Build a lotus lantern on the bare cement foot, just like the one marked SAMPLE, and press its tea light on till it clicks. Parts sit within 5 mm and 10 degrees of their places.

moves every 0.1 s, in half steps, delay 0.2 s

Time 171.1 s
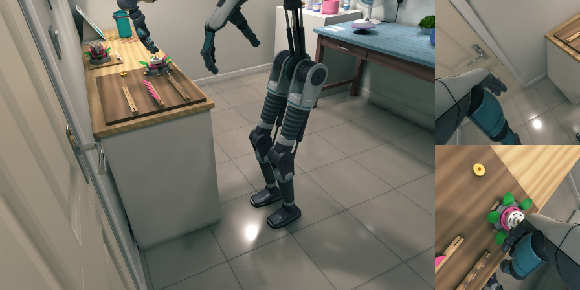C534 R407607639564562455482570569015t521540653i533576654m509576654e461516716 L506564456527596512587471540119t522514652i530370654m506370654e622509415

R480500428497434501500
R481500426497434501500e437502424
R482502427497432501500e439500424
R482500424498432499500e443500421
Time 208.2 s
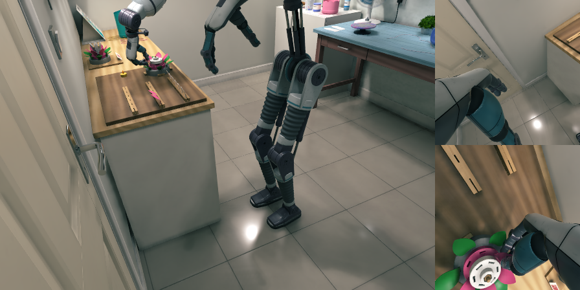C534 R389626658532567567433566467007t521544653i534571655m509571654e453519708 L507564456527596512587471540119t522514652i530370654m506370654e622509415

hold
Ri500503500
hold
hold
hold
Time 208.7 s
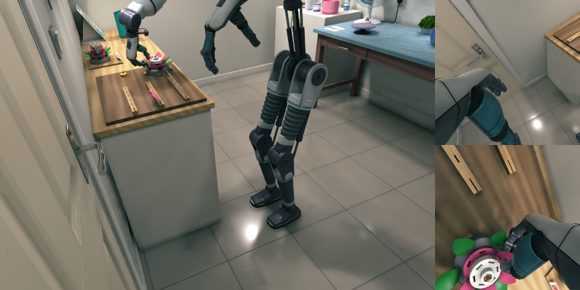C534 R389626658532567567433566466015t521540653i533574654m509576654e453518708 L507564456527596512587471540119t522514652i530370654m506370654e622509415

Ri501503501
R497498496
R497494492i501504501
R494482486
R489466477
R490446466i500499500
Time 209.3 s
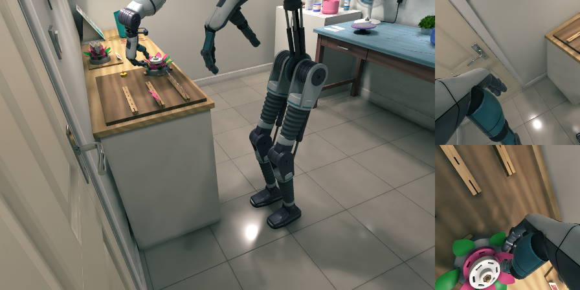C534 R388624656532567567433566466017t521540653i534578655m509576654e453518708 L507564456527596512587471540119t522514652i530370654m506370654e622509415

R499432453503500499500i500498500
R510432434e476480472
R518446409502502496500e463484457
R526466388e451492440
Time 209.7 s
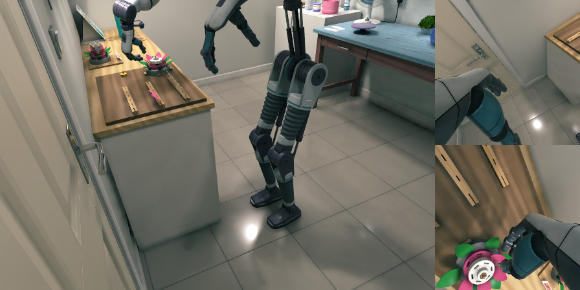C534 R388611647532566568433566467016t521540653i534577655m509576654e450515705 L507564456527596512587471540119t522514652i530370654m506370654e622509415

R529488376503504495500e443504425
R529494372503504495500e441506415
R530498370e445508408
R532500371502502496500e446510405
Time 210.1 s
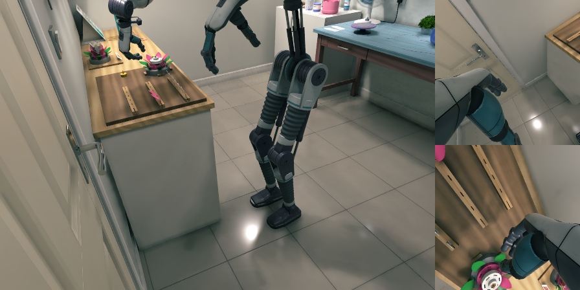C534 R394607622535565568434568469016t521540653i534576655m509576654e439515690 L507564455527596512587471540119t522514652i530370654m506370654e622509415

R532500371502502496500e451510400
R533504374503504495500e455514396
R529498372e461510394
R529502372502502496500e464512391
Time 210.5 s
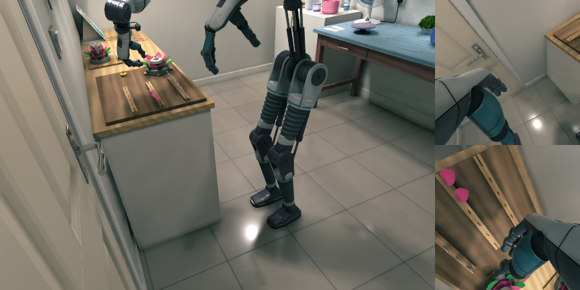C534 R400607595538563568435570471016t521540653i534576655m509576654e429517670 L507564456527596512587471540119t522514652i530370654m506370654e622509415

R531504373502502496500e471516388
R529512381500502496500e478518391
R526530392499502497500
R521562421501502498500
